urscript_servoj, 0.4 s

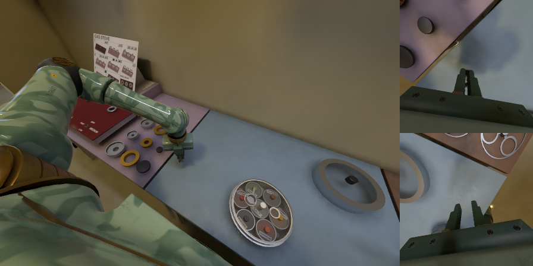R joints 117 88 -112 125 -124 107 -122, 344 -402 182, -1 0 -100, -82 -57 1, 25. L joints 102 58 -124 123 97 -76 124, 369 275 54, -1 1 -100, 58 -81 -1, 7. Torso joints 356. Base. Camera 128 40 552, 59 34 -73, 50 -87 0
servoj([2.0383, 1.5316, -1.9615, 2.1839, -2.1719, 1.8744, -2.1310]) # right
rq_move(198) # right
servoj([1.7729, 1.0205, -2.1718, 2.1386, 1.6896, -1.3255, 2.1573]) # left
rq_move(239) # left
set_torso([0.356])
set_base([0.000, 0.000, 0.0000])

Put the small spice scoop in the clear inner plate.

servoj([1.8900, 0.8524, -2.0992, 2.2102, 1.8724, -1.4253, 2.2373]) # left
rq_move(255) # left
set_base([0.000, 0.000, 0.0005])
